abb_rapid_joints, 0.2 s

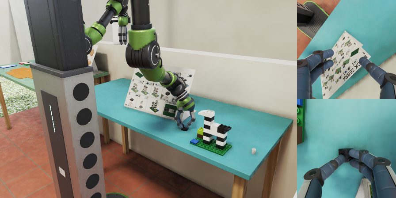R joints -17 -4 69 -44 -67 -77, 398 -198 26, 0 0 -100, -38 93 0, 8, tips 0 -11 146, 12 14 147, -12 13 147. L joints 1 -3 135 -23 -98 -153, 433 269 410, 0 0 -100, 79 61 0, 50, tips 0 34 145, 12 -33 146, -12 -33 146. Torso joints 826. Base. Camera -518 -814 581, 68 64 -35, 68 -73 -2
T_ROB_R: MoveAbsJ [-16.8,-4.3,68.7,-43.9,-67.1,-76.6], vmax, fine, tool0;
T_ROB_R: g_MoveTo 7.7;
T_ROB_R: Set_thumb [0.0,-11.5,146.3];
T_ROB_R: Set_index [11.5,13.8,146.8];
T_ROB_R: Set_middle [-11.5,13.0,147.1];
T_ROB_L: MoveAbsJ [0.9,-3.1,135.5,-22.7,-97.9,-153.5], vmax, fine, tool0;
T_ROB_L: g_MoveTo 49.8;
T_ROB_L: Set_thumb [0.0,33.9,145.4];
T_ROB_L: Set_index [11.5,-33.0,146.3];
T_ROB_L: Set_middle [-11.5,-33.0,146.2];
Set_torso [826.3];
Set_base [0.0,0.0,0.0];

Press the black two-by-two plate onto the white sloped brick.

T_ROB_R: MoveAbsJ [-16.8,-4.3,68.8,-43.9,-67.2,-76.7], vmax, fine, tool0;
T_ROB_R: g_MoveTo 0.0;
T_ROB_R: Set_thumb [0.0,7.0,137.5];
T_ROB_R: Set_index [11.5,2.3,141.9];
T_ROB_R: Set_middle [-11.5,-0.4,142.0];
T_ROB_L: g_MoveTo 49.7;
T_ROB_L: Set_thumb [0.0,33.9,145.5];
T_ROB_L: Set_index [11.5,-33.2,146.3];
T_ROB_L: Set_middle [-11.5,-33.2,146.2];
Set_base [-0.2,0.0,0.0];
